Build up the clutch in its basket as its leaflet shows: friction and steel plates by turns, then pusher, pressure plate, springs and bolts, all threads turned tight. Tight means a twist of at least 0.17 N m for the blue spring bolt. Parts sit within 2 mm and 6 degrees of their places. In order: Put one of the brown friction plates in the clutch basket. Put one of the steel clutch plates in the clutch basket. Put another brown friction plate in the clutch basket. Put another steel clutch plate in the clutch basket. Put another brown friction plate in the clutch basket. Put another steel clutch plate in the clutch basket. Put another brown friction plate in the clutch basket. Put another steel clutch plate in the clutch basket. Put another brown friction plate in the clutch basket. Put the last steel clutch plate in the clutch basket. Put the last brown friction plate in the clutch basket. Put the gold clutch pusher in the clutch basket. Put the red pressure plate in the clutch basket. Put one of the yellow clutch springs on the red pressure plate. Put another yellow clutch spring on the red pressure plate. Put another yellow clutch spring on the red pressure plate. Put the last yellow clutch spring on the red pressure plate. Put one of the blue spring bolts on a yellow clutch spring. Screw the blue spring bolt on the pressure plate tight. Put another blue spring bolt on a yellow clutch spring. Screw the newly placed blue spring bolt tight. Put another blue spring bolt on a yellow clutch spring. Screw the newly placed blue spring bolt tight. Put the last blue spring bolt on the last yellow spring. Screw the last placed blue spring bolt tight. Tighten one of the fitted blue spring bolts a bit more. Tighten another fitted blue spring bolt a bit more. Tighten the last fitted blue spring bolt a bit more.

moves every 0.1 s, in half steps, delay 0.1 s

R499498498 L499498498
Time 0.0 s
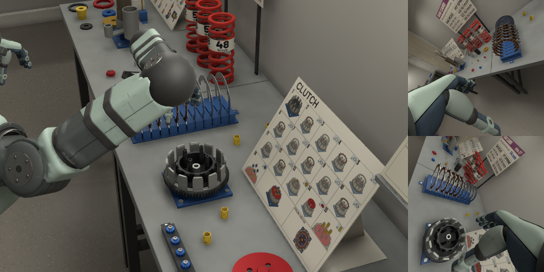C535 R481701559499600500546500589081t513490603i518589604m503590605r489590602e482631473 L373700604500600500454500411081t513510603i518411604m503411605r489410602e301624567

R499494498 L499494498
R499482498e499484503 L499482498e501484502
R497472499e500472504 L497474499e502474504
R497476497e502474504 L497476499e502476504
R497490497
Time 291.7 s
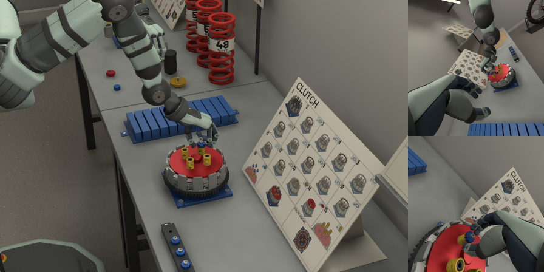C535 R494737578506600501599494513027t512520605i520559605m505559605r492534556e449627550 L459704631504596474424520562029t513482605i520440605m505440606r492466555e388623688

Rt500505500m500495500
Rt500505500i500495500m500495500
Rt501505498i500497499m500497499
Rt501515495i499493498m500494497r500500498
Rt502520492i498491496m500492495
Rt502520493i498490497r500500497
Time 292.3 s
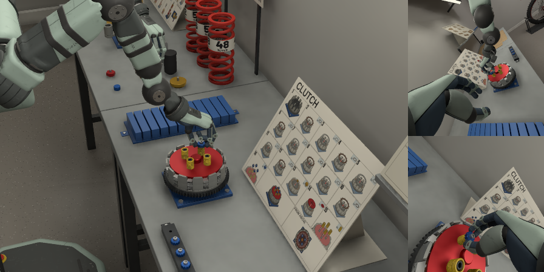C535 R493737578506600501599494512016t513525604i520553605m505553605r492534555e448627550 L459704631504596474424520562029t513482605i520440605m505440606r492466555e388623688

Rm500491496
R499498498500502500500r500500498
R499498498500508500500i499490496r500500498
R498498501500512500500r500500498
R498498501500514500500
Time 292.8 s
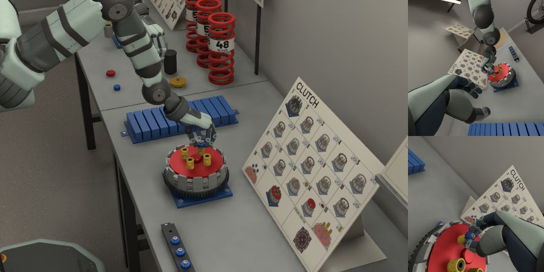C535 R493737578505600501599494508015t513525604i520553605m506552605r492534551e448627551 L459704631504596474424520562029t513482605i520440605m505440606r492466555e388623688

R497498499500514500500t501516494i498493497m499493497r500500498
R497498499500514500500i498493498r500500498
R497498499500514500500
R497498499500514500500t503516495r500501498
R499498498500514500500t504518494i499491497m499491496
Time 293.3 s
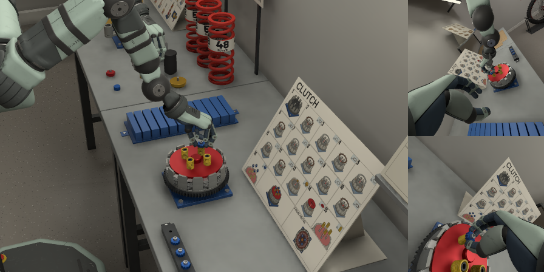C535 R493737578505600500600495495015t511526604i520553605m505553605r492534549e448628555 L459704631504596474424520562029t513482605i520440605m505440606r492466555e388623688

R499498498500514500500t505520493i499490497m499489496
R499498498499514498500t506523491i498489496m499489495r500501499
R499498498499512498500t506520493i498490497m500491496
R497498499500514500500t506523491i497489496m500490495
R499498498500514500500
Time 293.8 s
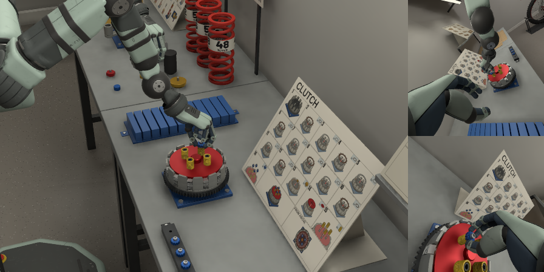C535 R493737578505600499598495482013t510526604i520552605m504552605r492536547e447629560 L459704631504596474424520562029t513482605i520440605m505440606r492466555e388623688

R499498498500510500500t507522491
Ri498489496
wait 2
Rt509523491
R497498499500502500500
R497498499500504500500
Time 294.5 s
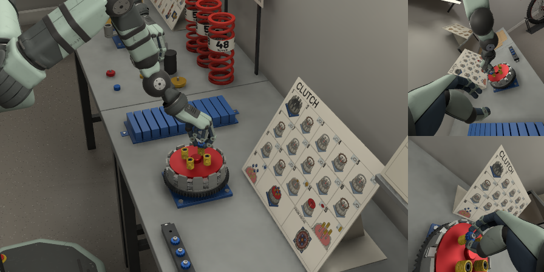C535 R493737578505600499597495477013t510526604i520552605m504552605r492536547e447630562 L459704631504596474424520562029t513482605i520440605m505440606r492466555e388623688

R499498498500506500500
R499498498500508500500
R497498499502508499500
R497498499502508499500
R499498498500508500500t510523491i498488496m500490496
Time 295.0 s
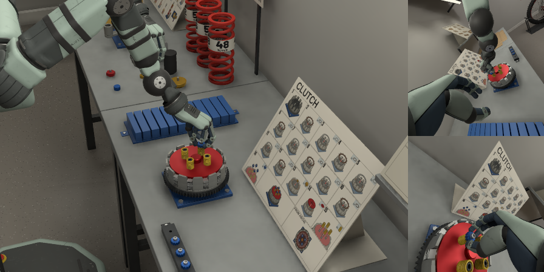C535 R493737578505600499596495471013t510526604i520552605m504552605r492536547e447630563 L459704631504596474424520562029t513482605i520440605m505440606r492466555e388623688

R499498498500508500500
R497498499500506500500
R497498499500508500500
R499498498500508500500t511522491
R499498498500508500500
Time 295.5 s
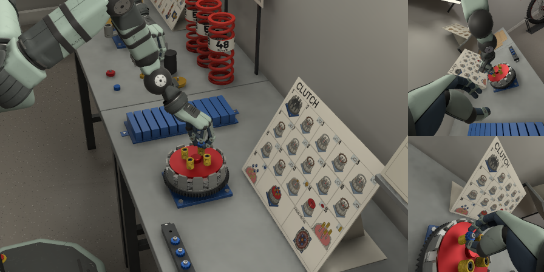C535 R493737578505600498594495465013t510527604i521552605m504552605r492536547e447631564 L459704631504596474424520562029t513482605i520440605m505440606r492466555e388623688

R500498500500508500500t511521492m500491496
hold
hold
R499498498499504498500t511520492m500492496
R499498498499506498500
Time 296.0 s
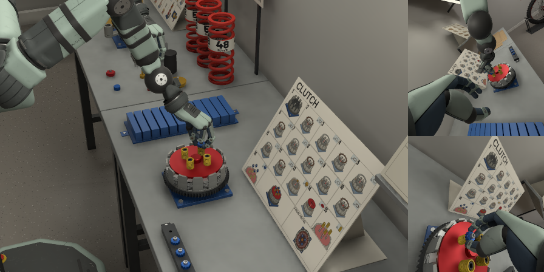C535 R493737578505600498592495461013t511526604i521552605m504552605r492536547e447631565 L459704631504596474424520562029t513482605i520440605m505440606r492466555e388623688

R500498500500508500500
R500498500500508500500
R497498497500508500500t504521492m501490496
R494498496500508500500t496516494i497489495m501489495
R494498496500506500500t492513494i498491496m500488495
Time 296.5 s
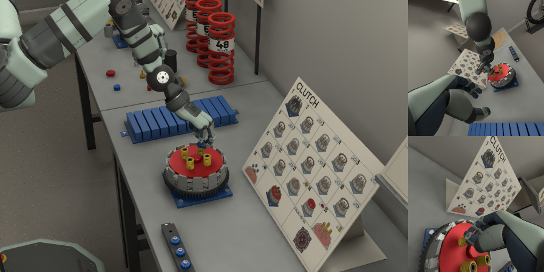C535 R494737579505600498589494455000t525539599i520549604m505551604r492536547e447632567 L459704631504596474424520562029t513482605i520440605m505440606r492466555e388623688

R490498498501506502500t491506498i499492497
Rt491504499i499493498m500491496
Rt493502500i499493498m500493497
Rt494500501i499493498m500493498
Rt494497502i500494498m500495498
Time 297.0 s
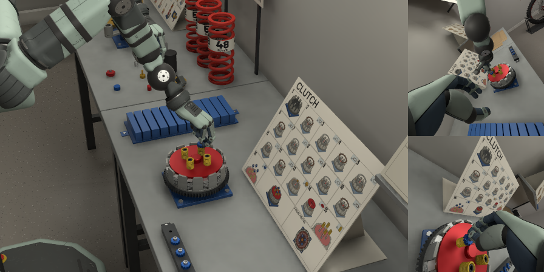C535 R494736578505600498587494452000t521543598i519549605m505548604r492536547e447632567 L459704631504596474424520562029t513482605i520440605m505440606r492466555e388623688

Rt494496503i500495499m500496499
Rt493491503i500499499m500500499r500499502
Rt492482505i500505500m500506500r500499504
Rt492476506i500509501m500511501r500498508
Rt492474506i500509501m501511502
Rt491472506m500506501
Rt490471504m500502500r500500502
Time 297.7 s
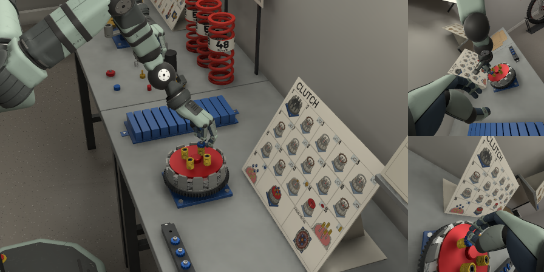C535 R495736579505600498587494452008t519537600i520557606m505558605r492534554e447632567 L459704631504596474424520562029t513482605i520440605m505440606r492466555e388623688

Rt491473503
Rt497490501
Rt502505500
Rt503510500
hold
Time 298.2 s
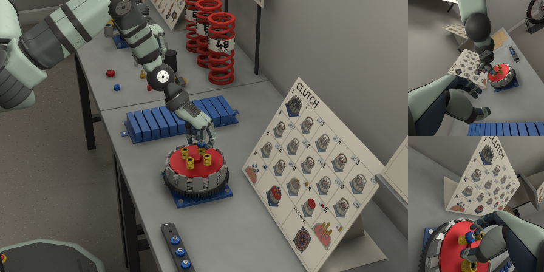C535 R493737578504600498588495452036t510511605i520560606m505560605r492534556e447632567 L459704631504596474424520562029t513482605i520440605m505440606r492466555e388623688

hold
hold
R499500498
R499500498500496500500
R499500498500470500500
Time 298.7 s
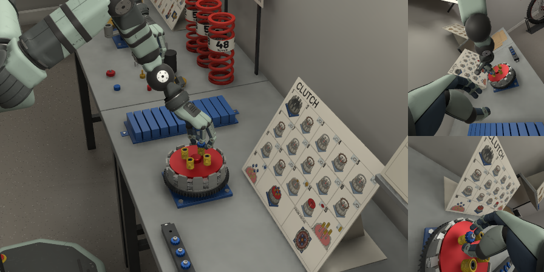C535 R493737578504600498588495453029t512518605i520560606m505560605r492534556e447632567 L459704631504596474424520562029t513482605i520440605m505440606r492466555e388623688

R498498496500444500500
R496498495500432500500
R498500496500430500500
R499500498502430499500
R499500498501432502500
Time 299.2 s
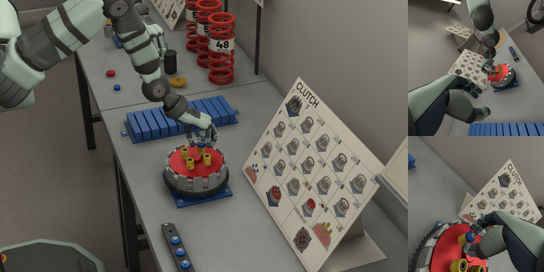C535 R493737578505600500600495506029t512518605i520560606m505560605r492534556e448628555 L458704631504596474424520562029t513482605i520440605m505440606r492466555e388623688

R498500496501430502500
R499498498502434499500
R499498498502460499500
R500498500500486500500t501502500i500497500m500498500
Rt501505500i500494500m500495500
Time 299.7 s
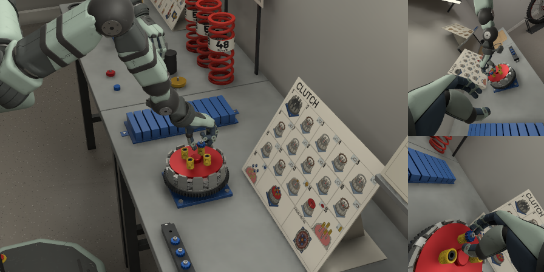C535 R494737578505600503584494554029t512518605i520560606m505560605r492534556e450628535 L459704630504596474424520562029t513482605i520440605m505440606r492466555e388623688

Ri500494500
R497500499t500505500i500494500m500495500
Rt500505500i500495500m500495500
Rt500501499i500498499m500499500
Rt500508498i499494498m500497499r500500499
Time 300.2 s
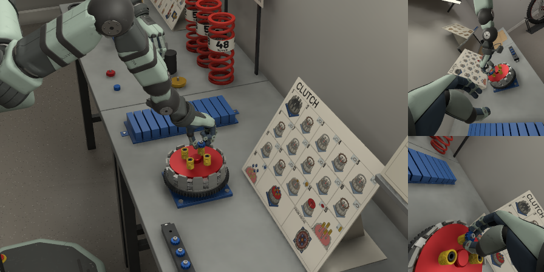C535 R494737578504600503584495554018t513523605i520554606m505553605r492534556e450629535 L459704631504596474424520562029t513482605i520440605m505440606r492466555e388623688

Rt501516495i499490497m500494497r500500497
Rt502521493i498488496m500491496
R497498499i498488496
Rt502517494r500500498
R497498499500506500500r500500498
R497498499500512500500r500500498
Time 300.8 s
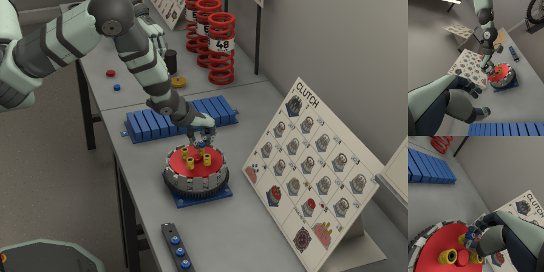C535 R494737578504600503584495554014t513526604i520553606m505552605r492534552e450629535 L459704631504596474424520562029t513482605i520440605m505440606r492466555e388623688

R497498499500514500500r500500498
R497498499500514500500
R497498499499514498500t503516495m499493497r500500498
R497498499499514498500t504519494i498487496m499492497r500501498
R497498499500512500500t505521492i497486495m499490496
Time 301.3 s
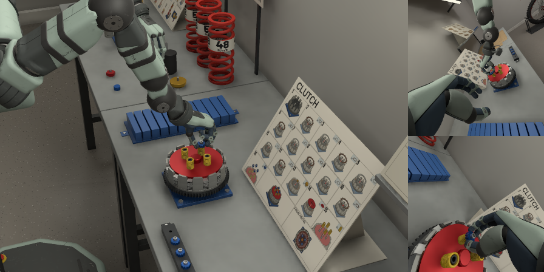C535 R494737578505600502590494542014t511526604i521552606m505552605r492534549e449628539 L459704631504596474424520562029t513482605i520440605m505440606r492466555e388623688

R497498499500512500500t506523491
R499498498500514500500t506522492r500501499
R499498498500514500500t506521492
R499498498500514500500
R497498499500514500500t506520493i498487495m500491496
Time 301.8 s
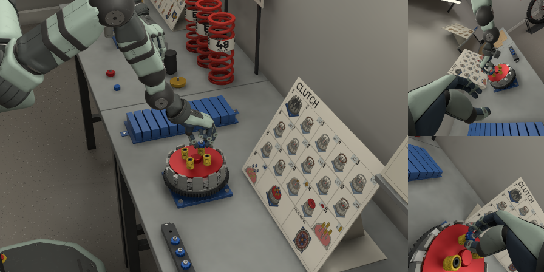C535 R493737578505600502595495531014t511526604i520552606m504552605r492536547e449627543 L459704631504596474424520562029t513482605i520440605m505440606r492466555e388623688

R497498499500514500500t506519493m501492496
R497498499499514498500t506518494
Ri497488496m500493497
Rt507518494
Rt507517494
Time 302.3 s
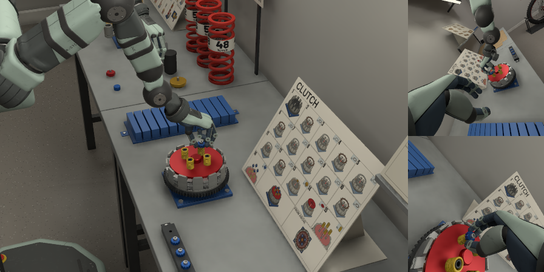C535 R493737578506600501598494521014t511526604i521552606m505552605r492536547e449627547 L459704631504596474424520562029t513482605i520440605m505440606r492466555e388623688

hold
R499498498500502500500
R499498498500504500500
R499498498500506500500
R497498499500508500500t507518494
R497498499500508500500
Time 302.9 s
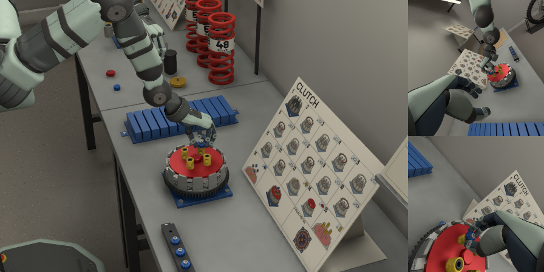C535 R493737578505600501598495518014t512526604i520552606m505552605r492536547e449627548 L459704631504596474424520562029t513482605i520440605m505440606r492466555e388623688

R497498499500506500500
R497498499502506499500
R499498498502508499500
R499498498500508500500
R497498499500508500500
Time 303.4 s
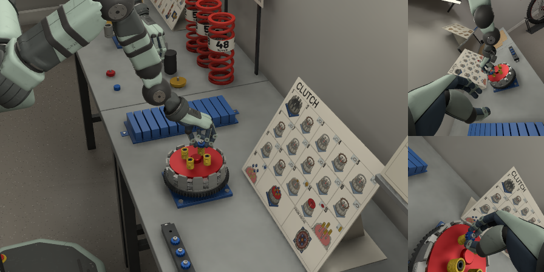C535 R493737578505600501599495512014t512526604i520552606m505552605r492536547e448627550 L459704631504596474424520562029t513482605i520440605m505440606r492466555e388623688

R497498499500508500500e502506504
R499498498500508500500
R499498498500506500500
R497498499500504500500t509518494i497487495
hold
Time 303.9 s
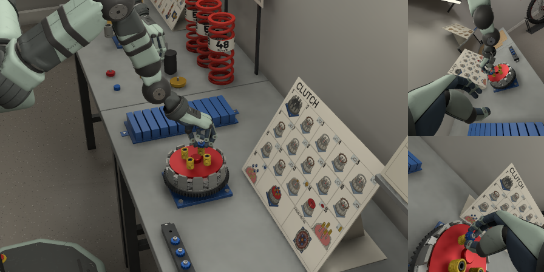C535 R493737578505600501600495506014t511526604i520552606m505552605r492536547e448628551 L459704631504596474424520562029t513482605i520440605m505440606r492466555e388623688

hold
hold
hold
Rt499509497i499494498m500496498
Rt495498500i500501500m501500500
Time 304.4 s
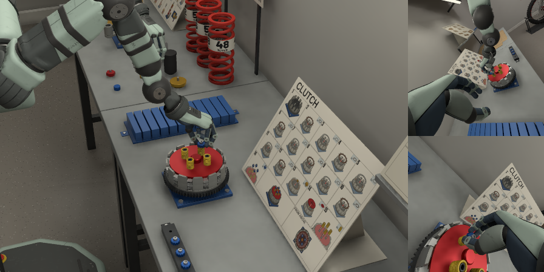C535 R494737579505600501600495505011t520528604i519551605m504552605r492536547e448628552 L459704631504596474424520562029t513482605i520440605m505440606r492466555e388623688

Rt495497500m500501500
Ri500501500
Rt497498500i500501500m500501500
hold
Rt499495500i500504499m500505499
Rt498495500i500507499m500505500r500499504
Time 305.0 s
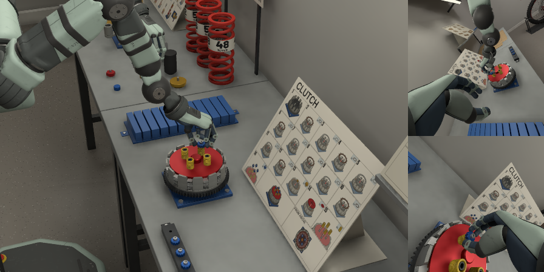C535 R493737578505600501600495505019t515523604i520555606m505555605r492536547e448628552 L459704631504596474424520562029t513482605i520440605m505440606r492466555e388623688

Rt498496500
Rt498499500i500503500r500499505
R499498498500486500500m501501500r500499504
R499500498500462500500i500499500r500499504
R499500498500446500500
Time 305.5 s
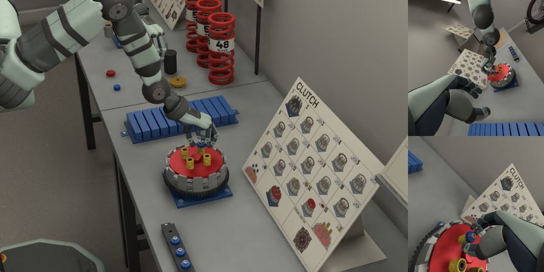C535 R493737578505600501599495509029t513519604i520561605m505559605r492534553e448628550 L459704631504596474424520562029t513482605i520440605m505440606r492466555e388623688

R498498496500440500500
R499498498502452499500
R500498500
R498498501500494500500t500503500i500497500m500497500
Rt500506500i500494500m500495500
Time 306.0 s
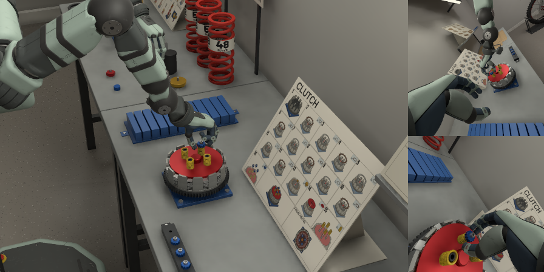C535 R494737578505600503587494549028t513519604i520560605m506560605r492534555e449629536 L459704630504596474424520562029t513482605i520440605m505440606r492466555e388623688

Rt500504500i500491500m500495500
Rt500504500i500496500m500495500
Rt500499500i500498500m500495500
Rt500502499i499498499m500499499
Rt501510497i499494498m499496498r500500498
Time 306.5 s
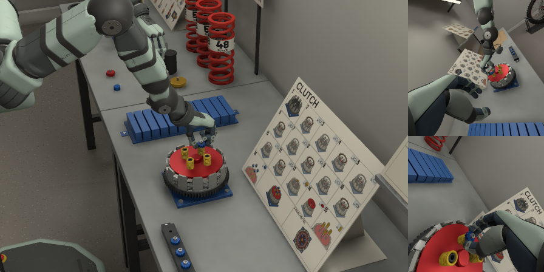C535 R494737578505600503587494550018t513523604i520554605m506553606r492534555e449629536 L459704631504596474424520562029t513482605i520440605m505440606r492466555e388623688

Rt501517495i499491497m499493496
Rr500500497
Ri498491497
R497498499500504500500i498490497r500500498
R497498499500510500500r500500498
R497498499499512498500r500500498
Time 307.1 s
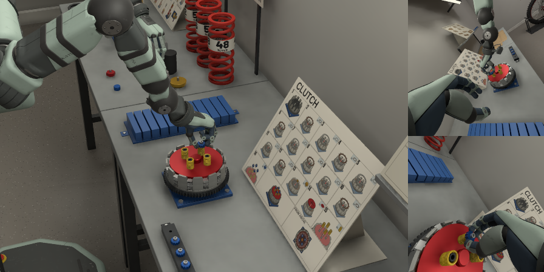C535 R494737578504600503587495549015t512526604i520553605m505552604r492534552e449628536 L459704631504596474424520562029t513482605i520440605m505440606r492466555e388623688

R497498499499514498500
R497498499500514500500t503515495r500500498
R499498498500514500500
R499498498500514500500
R499498498500514500500m500493498r500501499
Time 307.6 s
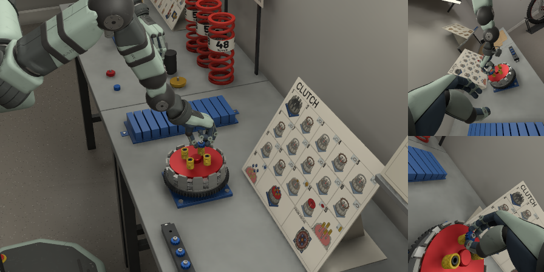C535 R493737578505600502593495537015t512526604i521553605m505553604r492534549e449628540 L459704631504596474424520562029t513482605i520440605m505440606r492466555e388623688

R497498499500514500500
R497498499500514500500
R497498499500512500500r499501499
R497498499499512498500t504516495i497490497m500493497
R497498499499514498500t505518493i497488496m500492496
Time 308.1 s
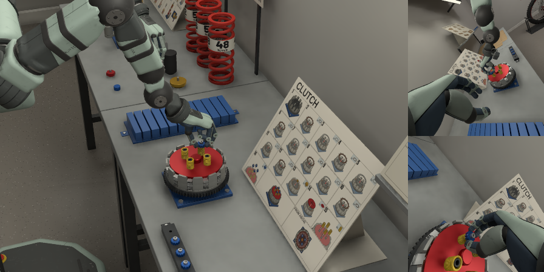C535 R493737578505600502597495525014t511526604i521553605m505552605r492535548e449627545 L459704631504596474424520562029t513482605i520440605m505440606r492466555e388623688

R499498498500514500500t506521492i497487496m500491496r500501499
R499498498500510500500t506522491i498486495m500490496
R497498499500506500500
hold
hold
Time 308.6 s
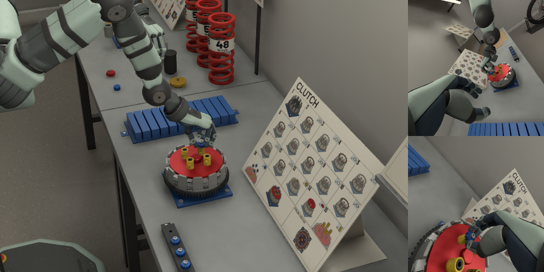C535 R493737578505600501599495515013t511527603i521552605m505552605r491536547e448627549 L459704631504596474424520562029t513482605i520440605m505440606r492466555e388623688

hold
R499498498500502500500
R499498498500506500500t508521492
R497498499500508500500
R498498501500508500500
R498498501500506500500
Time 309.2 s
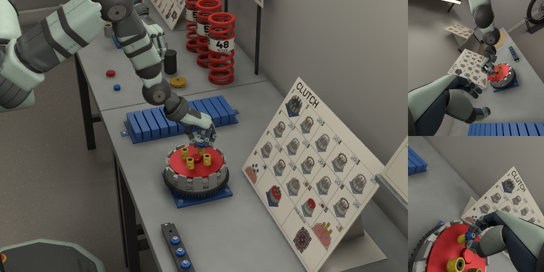C535 R493737578505600501599495511013t511526604i521552605m505552605r491536547e448627550 L459704631504596474424520562029t513482605i520440605m505440606r492466555e388623688

R497498499500506500500
R497498499500508500500t509520492m499491496
R497498499500508500500
R497498499500508500500
R499498498500508500500
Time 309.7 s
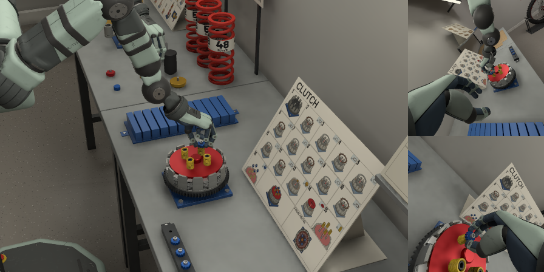C535 R493737578505600500600495505013t511526604i521552605m505552605r491536547e448628552 L459704631504596474424520562029t513482605i520440605m505440606r492466555e388623688

R499498498500508500500
R499498498500506500500
R497498499500504500500
hold
hold
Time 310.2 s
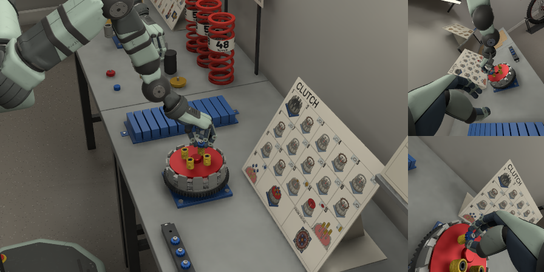C535 R493737578505600500600495500013t511526604i521552605m504552605r491536547e448628554 L459704631504596474424520562029t513482605i520440605m505440606r492466555e388623688

Rt508516495i497489496m500494497
Rt503505499i499496499m500498499
Rt500499500i500501500m500501500
hold
Rt500499500i500501500
Ri500501500m500501500
Rt501497500i500503500m500503500
Rt501495500i499506500m500506500r500499502
Rt502495500r500499504
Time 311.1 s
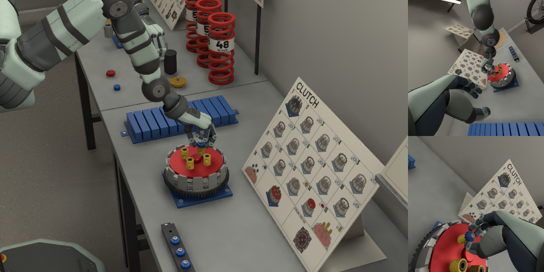C535 R493737578505600500600495499020t511523604i522556606m504556605r491536547e448628554 L459704631504596474424520562029t513482605i520440605m505440606r492466555e388623688

Ri499503500m501503500r500499504
R500500500502496499500i499500500r500499505
R499500498500472500500r500499504
R498500496500446500500r500499504
R498500496500434500500t500500501
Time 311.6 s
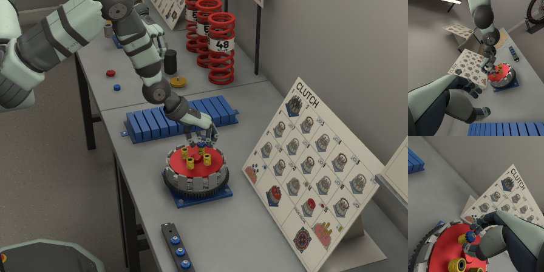C535 R493737578505600501598495520028t512519604i520559606m505560605r491534554e449627547 L459704631504596474424520562029t513482605i520440605m505440606r492466555e388623688

R501498497502436499500
R502496499502460499500
Rt500502500i500497500m500499500
Rt500505500i500494500m500495500
Rt500506500
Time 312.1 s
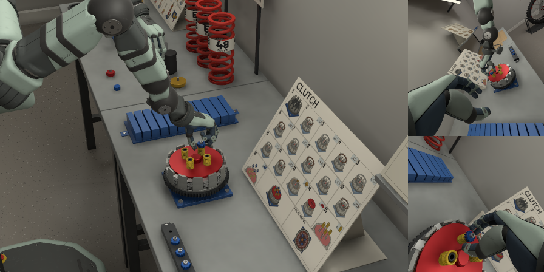C535 R494737578505600503587495549027t512519605i520558606m505559605r491534555e449628536 L459704631504596474424520562029t513482605i520440605m505440606r492466555e388623688

Rt500506500i500494500m500495500
Rt500505500i500495500m500495500
Rt500501499i499498499m500497500
Rt501511496i498494497m500496498r500500499
Rt502521492i498489496m500493496r500500498
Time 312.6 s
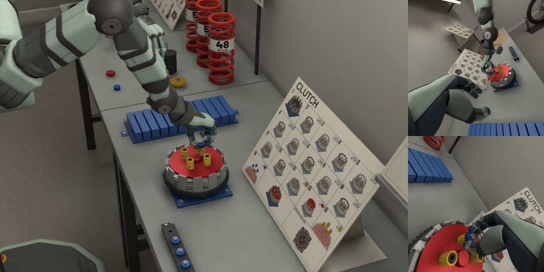C535 R494737578505600503587494549017t512524605i520554606m505553605r491534555e449628536 L459704631504596474424520562029t513482605i520440605m505440606r492466555e388623688

Rt502519494
Rt502519494r500500498
Rr500500498
R497498499500506500500r500500498
R497498499500510500500r500500498
R497498499500512500500
R497498499499514498500t503517494m499493497r500500498
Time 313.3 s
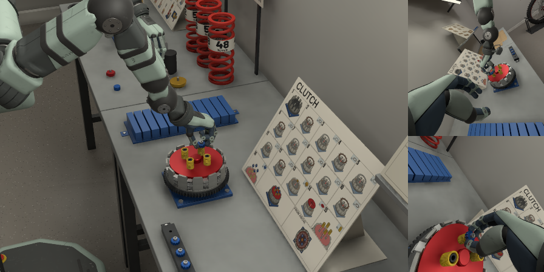C535 R494737578505600503589495545014t512526604i521553606m506553604r491534551e449628537 L459704631504596474424520562029t513482605i520440605m505440606r492466555e388623688

R497498499499514498500
R499498498500514500500t504517494r500501498
R499498498500514500500t505518494i497489496r500501498
R499498498500514500500t505521492i497487495m500491496
R498498501500514500500t505519493i497488495m500493497r500501499
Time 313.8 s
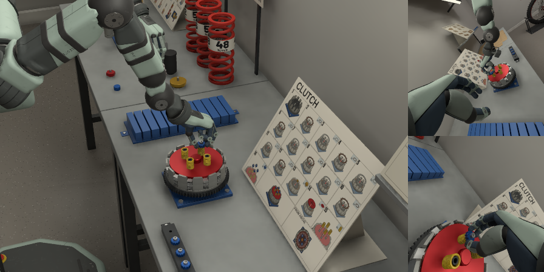C535 R494737578505600502594495533014t511526604i521553606m505552604r491535548e449627542 L459704631504596474424520562029t513482605i520440605m505440606r492466555e388623688

R498498501500514500500t505518494i497488496m500494498r500501499
R497498499500514500500t507521492i497487496m500493497r500501499
R497498499500514500500t507523490i497486495m500491496
R497498499500512500500t508524490
R497498499500512500500t508523491m499491496
